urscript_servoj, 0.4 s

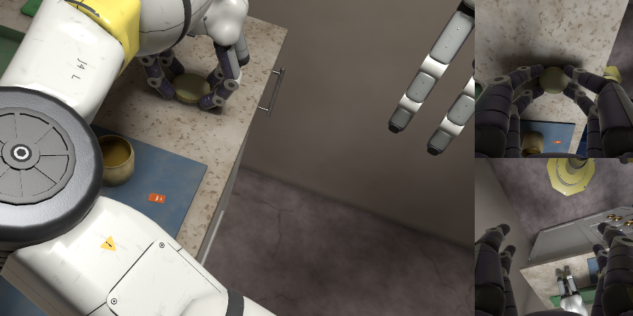R joints 136 16 -92 97 -45 94 145, 467 0 226, 0 0 -100, -46 89 0, 202, tips 29 -117 235, 29 116 235, -29 116 235, -29 -116 235. L joints -63 147 75 86 -69 88 -81, 777 253 28, 6 -4 -100, -66 -76 0, 44, tips 30 34 234, 29 -35 235, -29 -37 235, -29 37 235. Torso joints 430. Camera 179 605 667, 49 -42 -77, -47 -87 17
servoj([2.3802, 0.2786, -1.6143, 1.6998, -0.7935, 1.6462, 2.5221]) # right
rq_move(0) # right
set_thumb([0.029, -0.117, 0.235]) # right
set_index([0.029, 0.116, 0.235]) # right
set_middle([-0.029, 0.116, 0.235]) # right
set_ring([-0.029, -0.116, 0.235]) # right
servoj([-1.0991, 2.5596, 1.3175, 1.4961, -1.2127, 1.5358, -1.4128]) # left
rq_move(199) # left
set_thumb([0.030, 0.034, 0.234]) # left
set_index([0.029, -0.035, 0.235]) # left
set_middle([-0.029, -0.037, 0.235]) # left
set_ring([-0.029, 0.037, 0.235]) # left
set_torso([0.430])

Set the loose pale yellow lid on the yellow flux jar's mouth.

servoj([-1.0891, 2.5540, 1.3812, 1.4698, -1.2106, 1.6075, -1.4188]) # left
rq_move(220) # left
set_thumb([0.029, 0.026, 0.232]) # left
set_index([0.029, -0.023, 0.231]) # left
set_middle([-0.029, -0.025, 0.231]) # left
set_ring([-0.029, 0.026, 0.232]) # left
